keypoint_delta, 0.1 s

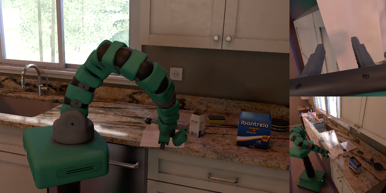R 101 590 1394, -4 79 61, 13 -60 79, 50. Camera 619, 1 26 97, 100 -3 0

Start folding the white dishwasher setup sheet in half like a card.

R500504501
